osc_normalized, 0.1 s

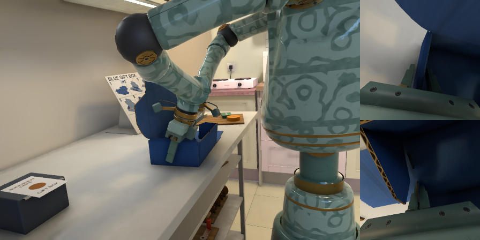R 437 -127 878, 30 1 -95, -3 100 0, 2. L 400 97 890, 38 2 -93, 6 -100 0, 29. Base. Camera 33 823 1173, 41 -89 -21, -91 -40 -8

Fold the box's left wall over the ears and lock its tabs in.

[0.000, 0.000, 0.000, 0.000, 0.000, 0.000, 1.00, -0.003, -0.004, 0.002, 0.000, 0.004, 0.004, 1.00, 0.000, 0.000, 0.000]
